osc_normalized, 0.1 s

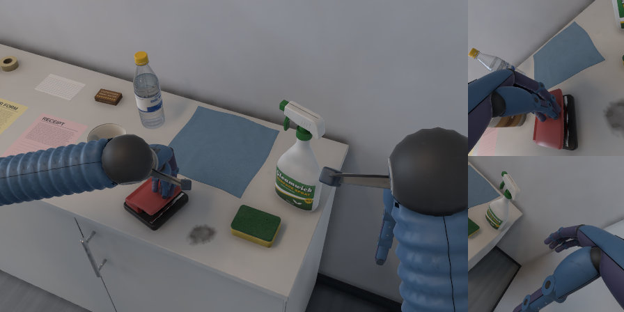R 592 -428 338, 0 0 -100, 100 0 0, 116, tips 15 -27 139, 23 111 142, 6 111 142, -11 111 137. L 672 15 78, 0 0 -100, -97 -26 0, 0, tips 14 -40 144, 24 -43 141, 5 -45 142, -10 -46 138. Camera 138 -399 917, 61 28 -74, 41 -91 -2

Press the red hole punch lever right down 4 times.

[0.001, 0.001, 0.000, 0.000, 0.000, 0.000, -1.00, 0.000, 0.000, 0.000, 0.000, 0.000, 0.000, 0.000, 0.000, 0.000, 0.000, 0.000, 0.000, 0.004, 0.004, -0.049, 0.000, 0.000, 0.000, 1.00, -0.001, 0.003, 0.006, 0.000, 0.000, 0.000, 0.000, 0.000, 0.000, 0.000, 0.000, 0.000]
